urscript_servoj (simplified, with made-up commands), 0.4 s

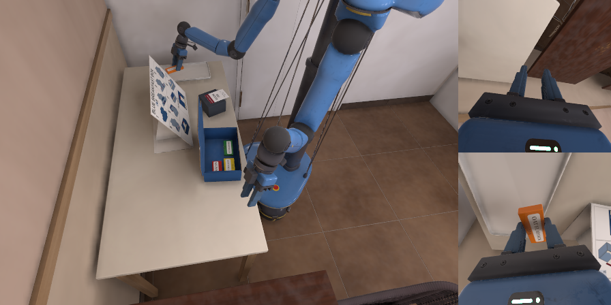R joints 53 19 83 16 -90 -58, 436 -590 87, 34 1 -94, -11 99 -3, 40. L joints 25 20 116 0 -108 -27, 540 431 273, 41 19 -89, -2 98 20, 32. Torso joints 715. Base. Camera 776 711 1002, -29 -52 -80, -89 46 3
right: servoj([0.9325, 0.3236, 1.4543, 0.2871, -1.5708, -1.0147])
right: rq_move(148)
left: servoj([0.4381, 0.3432, 2.0240, 0.0016, -1.8924, -0.4670])
left: rq_move(168)
set_torso([0.715])
set_base([0.000, 0.000, 0.0000])

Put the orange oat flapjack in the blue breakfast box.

right: servoj([0.8608, 0.1186, 1.7877, 0.3263, -1.7520, -1.2168])
right: rq_move(155)
set_base([0.000, 0.000, -0.0002])
